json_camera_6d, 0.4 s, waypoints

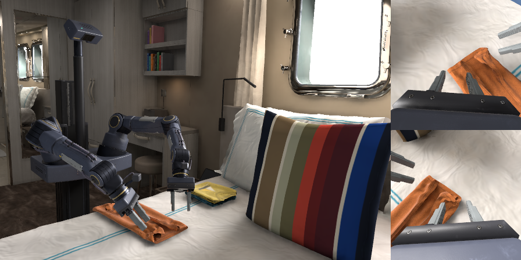R -178 323 1018, 61 79 12, -2 16 -99, 50. L -57 307 1147, 4 86 -50, -99 -3 -12, 50. Base. Camera 548, 3 -99 -15
{"right": {"position": [-0.178, 0.323, 1.018], "rotation": [0.794, -0.596, -0.115, -0.022, 0.161, -0.987], "gripper": 0.050}, "left": {"position": [-0.057, 0.307, 1.147], "rotation": [0.117, -0.505, -0.855, -0.993, -0.027, -0.119], "gripper": 0.050}, "base": [0.000, 0.000, 0.000]}

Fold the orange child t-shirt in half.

{"right": {"position": [-0.166, 0.358, 1.019], "rotation": [0.788, -0.603, -0.122, -0.038, 0.151, -0.988], "gripper": 0.050}, "left": {"position": [-0.052, 0.343, 1.139], "rotation": [0.123, -0.515, -0.848, -0.991, -0.017, -0.133], "gripper": 0.049}, "base": [0.000, 0.000, 0.000]}
